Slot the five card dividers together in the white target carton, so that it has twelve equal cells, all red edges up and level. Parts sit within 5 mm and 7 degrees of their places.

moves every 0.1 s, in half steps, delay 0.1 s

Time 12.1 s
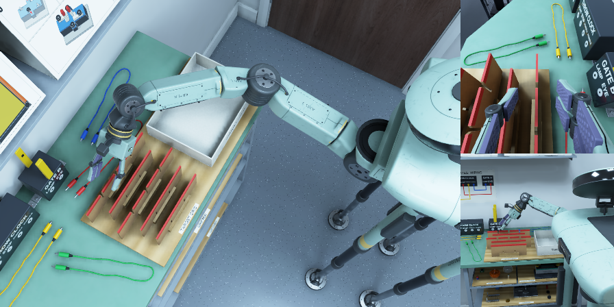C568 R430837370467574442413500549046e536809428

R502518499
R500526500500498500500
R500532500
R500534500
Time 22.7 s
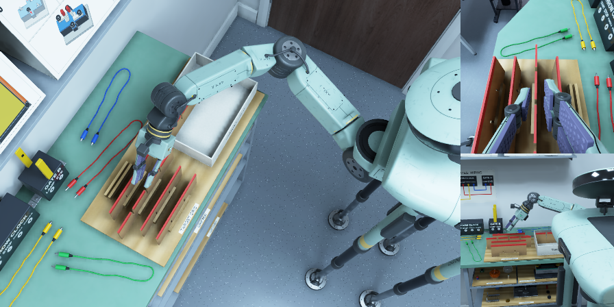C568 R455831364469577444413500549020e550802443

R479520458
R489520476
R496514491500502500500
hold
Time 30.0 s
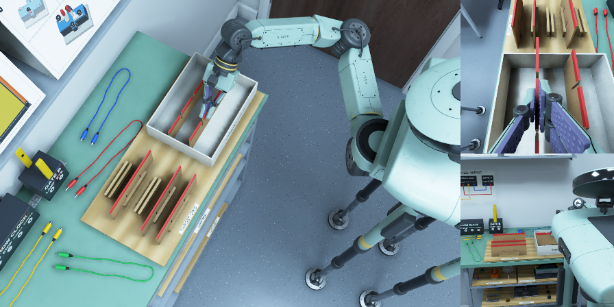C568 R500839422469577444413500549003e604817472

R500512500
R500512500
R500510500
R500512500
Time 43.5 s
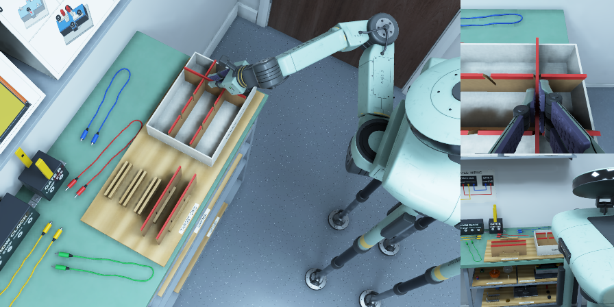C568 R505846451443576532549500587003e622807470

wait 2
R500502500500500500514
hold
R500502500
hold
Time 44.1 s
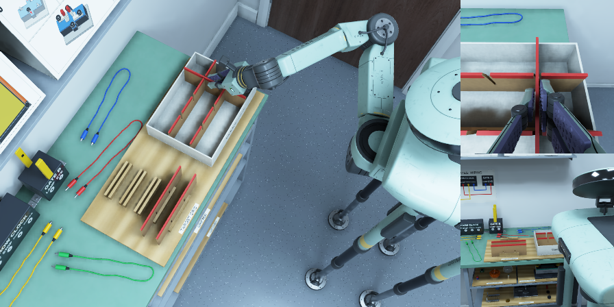C568 R505847451443576532549500587015e622807470

hold
hold
hold
hold
R500482500
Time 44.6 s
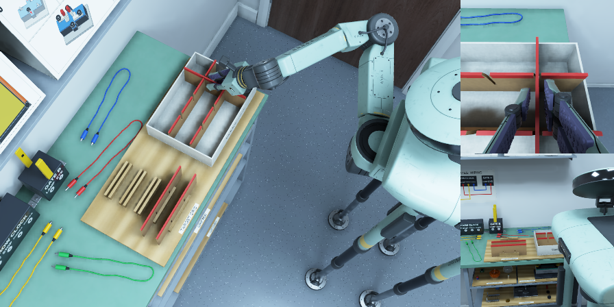C568 R505847451443576532549500587020e622807470

R500462500
R500442500
R499436496500498500500
R491440482500488500500
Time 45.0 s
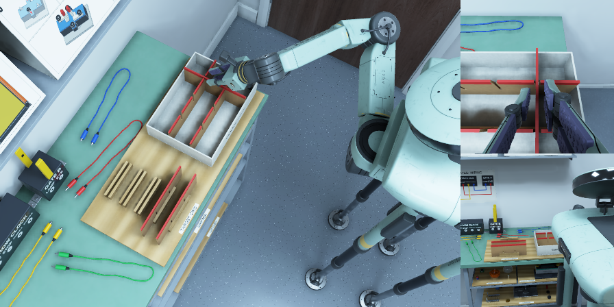C568 R505836451443576532548500587020e621803469

R482448463500474500500
R473466440500464500500
R466482425500460500500
R463494418500460500500
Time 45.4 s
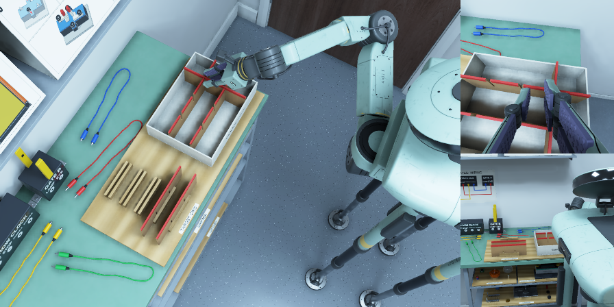C568 R500829440438576518527500596020e617802469

R465498416500460500500
R464502415499460498500
R464502415500460497500
R464504415502460499500
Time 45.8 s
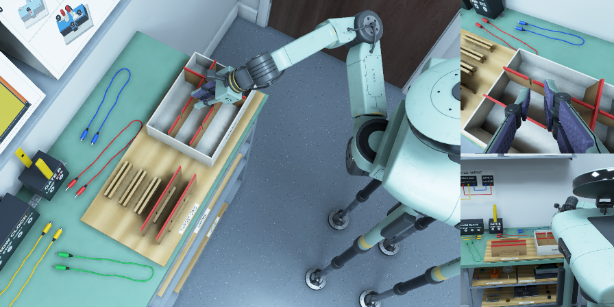C568 R493829422436577500499499600020e605804470

R464502415500460500500
R465502416498460501500
R465502414499458498500
R465502414500458500500
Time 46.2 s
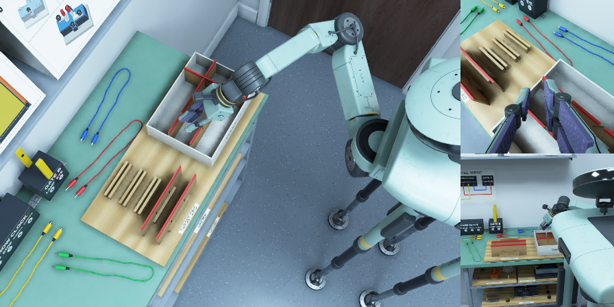C568 R485829404439577482470499596020e592807468

R464502415500460500500
R465504416500460500500
R466504415500460500500
R468502417500460500500
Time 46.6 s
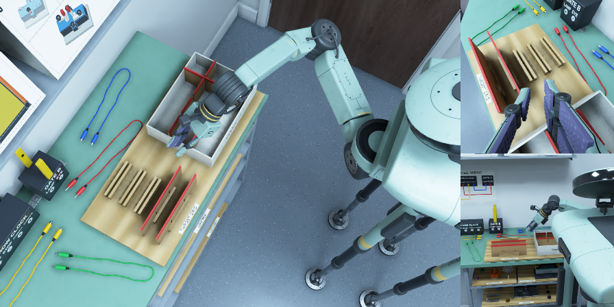C568 R478830386448578465444499583020e576810464

R468502417499460498500
R465504416499460498500
R465508416500460500500
R470512427500466500500
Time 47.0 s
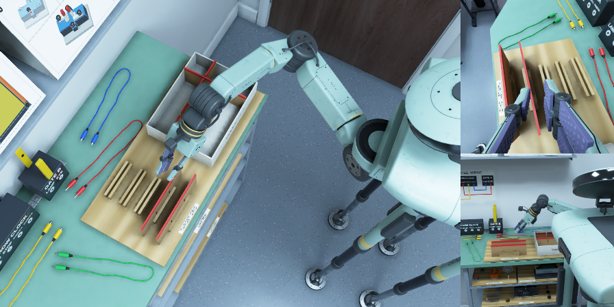C568 R471831369461578452422500563020e559813455

R477516440500470500500
R484518459500480500500
R489520476498488501500
R496512491
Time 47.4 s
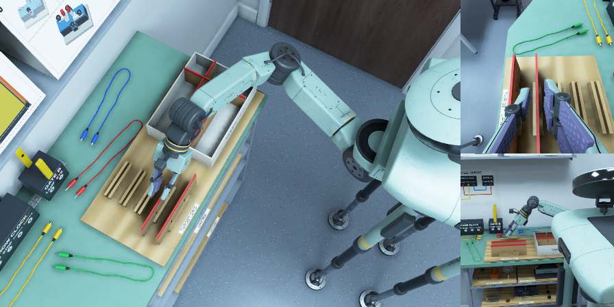C568 R467834360469578446413500550020e551816448

R498506497500498500500
R500500500
hold
R501502502
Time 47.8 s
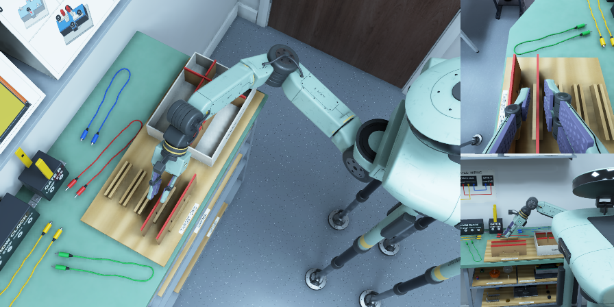C568 R467835359470578446413501549020e550817448

R500514500
R500530500
R498544501
R500550500
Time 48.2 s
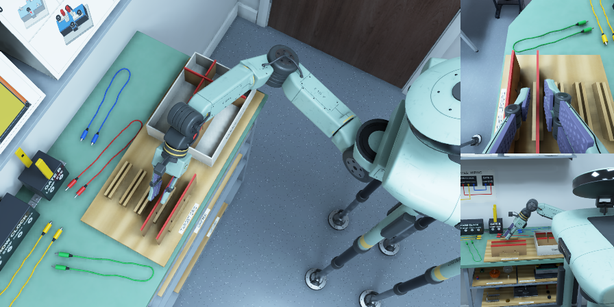C568 R467840359470578446413500549020e551819449

R500544500
R500530500
R501514502
R501506502
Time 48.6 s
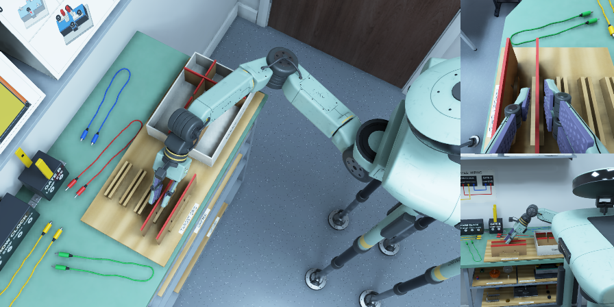C568 R467847359470578446413501549020e551823450

hold
R500500500500500500480
hold
hold
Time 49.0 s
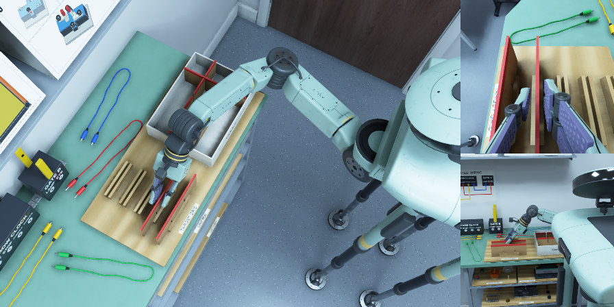C568 R467847359470578446413500549014e551823450

hold
hold
hold
hold
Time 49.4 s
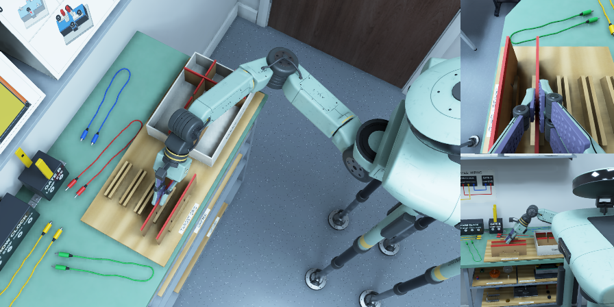C568 R467847359470578446413500549003e551823450

hold
R500480500
R500456500
R500426500
R500408500
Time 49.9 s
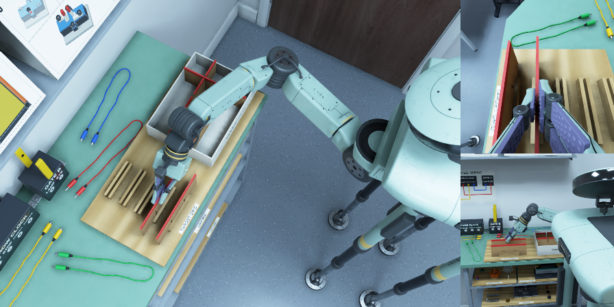C568 R467841359470578446413501549003e551819449

R501402504500506500500
R503406510500516500500
R510428527500526500500e526456511
R516448545500534500500
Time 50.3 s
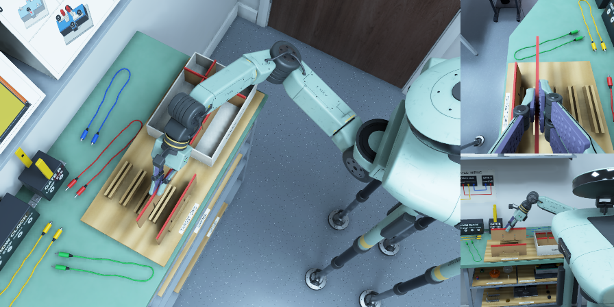C568 R468822361466578448417500555003e553807448

R521470562500538500500
R524484565500538497500
R524494569500538497500
R525500566502538499500
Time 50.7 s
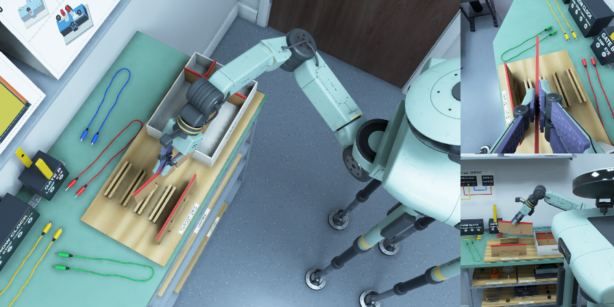C568 R472816374454579459435501576003e565801455

R524502569502538499500
R526500571500538497500
R527500572500538497500
R527500570502538499500
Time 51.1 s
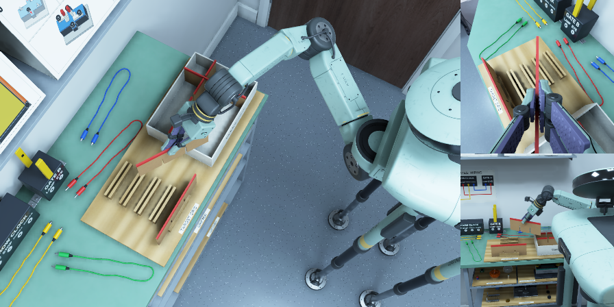C568 R477816388445579474458501591003e578797460

R526500568502538499500
R526500568500538497500e548486511
R527502570500538497500e532506513
R526502571502540499500e530510513
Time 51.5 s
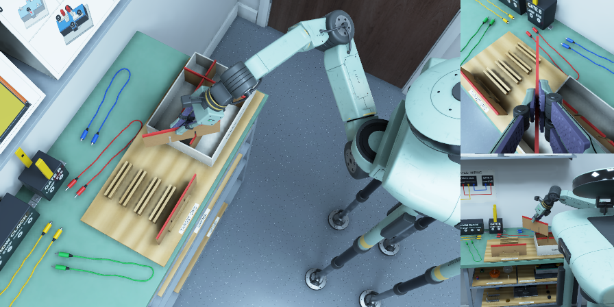C568 R483816402441580490484501599003e588795463

R526502571502540499500e534498509
R526500571502540499500
R526500568500538497500e532490503
R527504570500538497500e520510507
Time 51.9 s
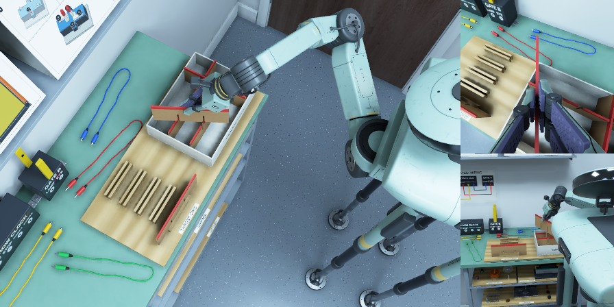C568 R488816417441580507512501599003e595794465

R526508568500538497500e519512508
R525512566502538499500e524500505
R522518556502534499500
R518524541502528499500
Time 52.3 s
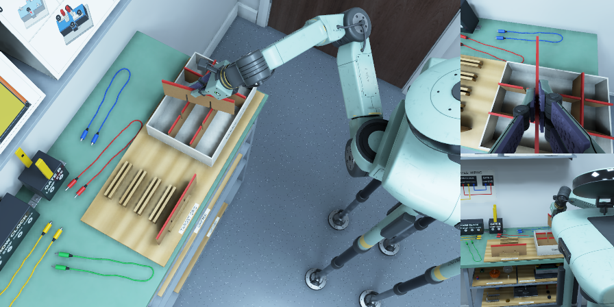C568 R494818431446581522538500592003e599795466

R512528526502518499500
R505528514
R501518504500502500500
hold
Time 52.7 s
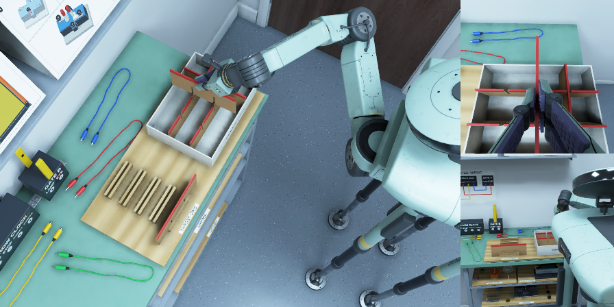C568 R496824436449581529548500588003e601795466

hold
hold
R500502500
R500506500500502500500
R500512500
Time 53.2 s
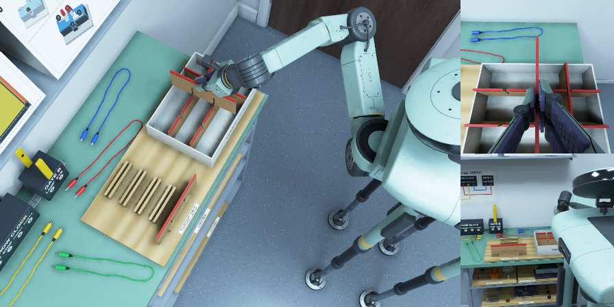C568 R496824436449581529548500587003e601795466

R500512500
R500512500
R500512500
R500512500
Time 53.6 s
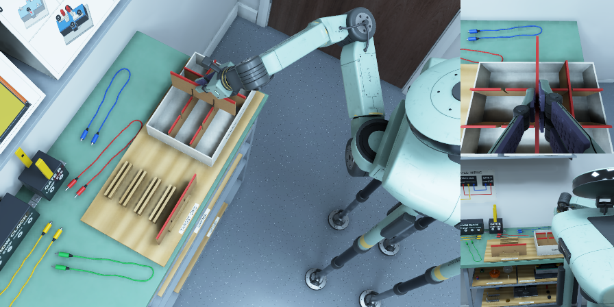C568 R496827436449581529549500587003e601796467

R500512500
R500512500
R500512500
R500512500
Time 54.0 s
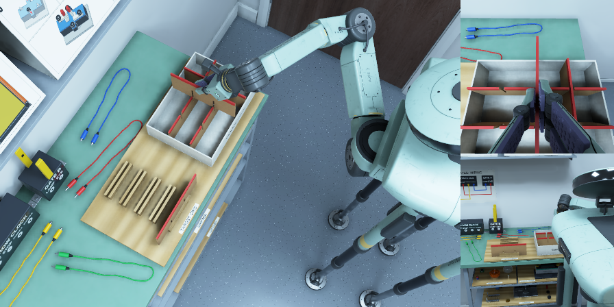C568 R496829436449581529549500587003e601797467

R498512501
R498512501
R498512501
R500510500
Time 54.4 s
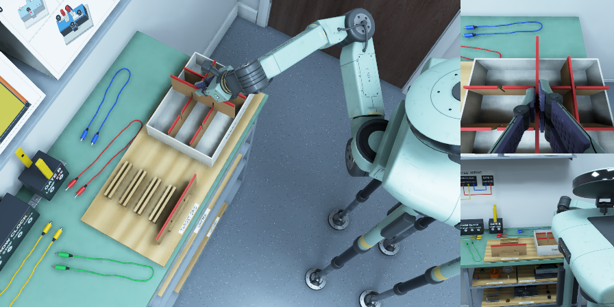C568 R495832436449581529549500587003e601799467

R502510499501500504500
R503510498502500506500
R505512496502500506500
R503510498502500503500
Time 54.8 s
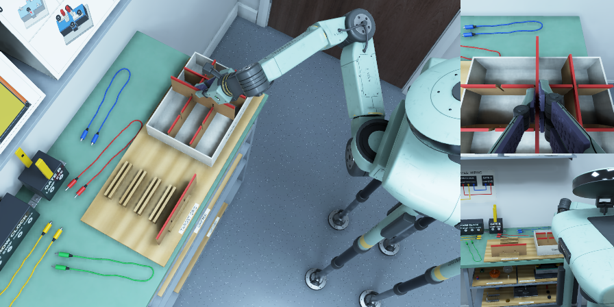C568 R496834436447579530549500587003e602800468

R502512499
R500512500
R500512500
R500512500
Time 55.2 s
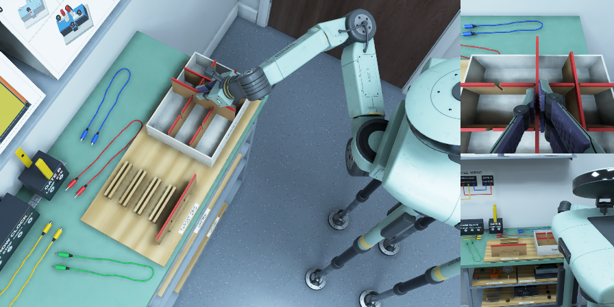C568 R496837436446578531549500587003e603801468

R502512499
R502512499
R500512500
R500512500
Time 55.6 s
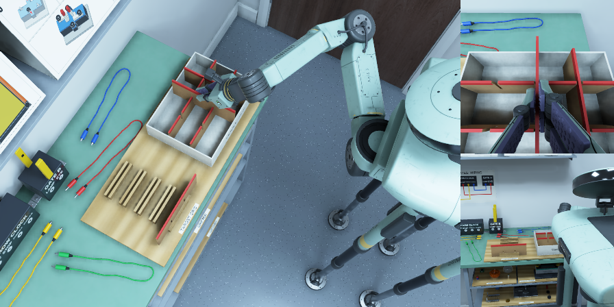C568 R496839435446578531549500587003e603802469

R500512500
R500512500
R500512500
R500510500
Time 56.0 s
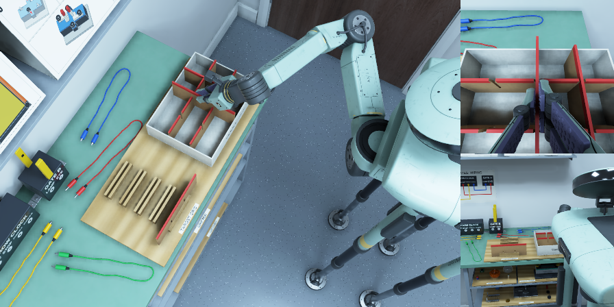C568 R496842436446578531549500587003e603803469

R500512500
R500512500
R500512500
R500512500
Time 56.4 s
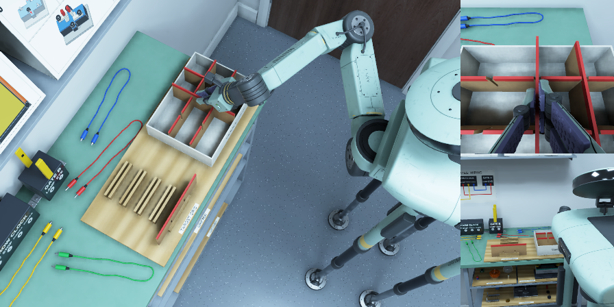C568 R496844436446578531549500587003e602804469

R500512500
R500510500
R500506500
hold
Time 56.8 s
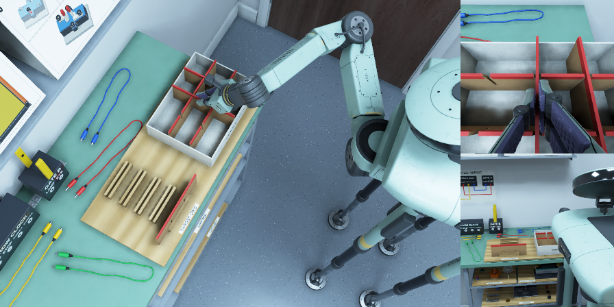C568 R496846436446578531549500587003e602805470

hold
R500502500500500500514
hold
hold
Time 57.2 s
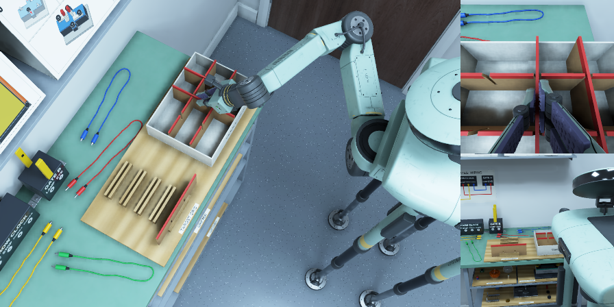C568 R496847435446578531549500587009e603805470

hold
hold
hold
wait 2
R500480500
